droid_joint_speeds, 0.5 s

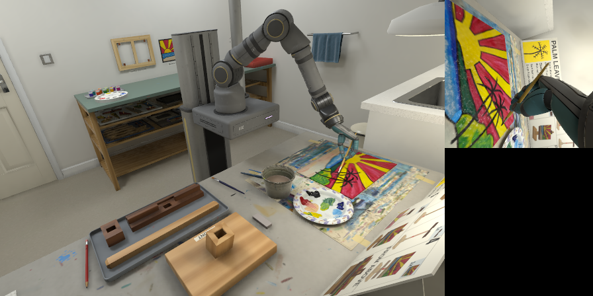R joints -21 46 11 111 63 -35 -77, 501 163 79, 19 -43 -88, 91 41 -1, 0, tips 13 35 105, 17 44 105, 4 46 106. Torso joints 584. Base. Camera 895 -626 551, -74 50 -45, 59 80 -10

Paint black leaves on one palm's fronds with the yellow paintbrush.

[-0.17, 0.21, 0.12, -0.28, 0.12, -0.07, -0.19, 1.00, 0.000, 0.000, 0.000, 0.000, 0.000, 0.000, 0.000, 0.000, 0.000, 0.002, 0.000, 0.000, 0.000]
